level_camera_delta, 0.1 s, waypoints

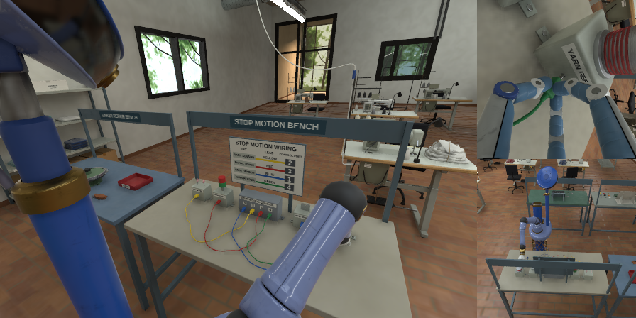R 415 692 758, 37 65 67, 91 -39 -13, 7, tips 0 -15 145, 3 1 140, -14 7 145. Base. Camera 1604, -2 37 93, 100 5 0

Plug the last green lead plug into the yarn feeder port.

R501501503500500500493t499512493i494497496m514490490 B500500500
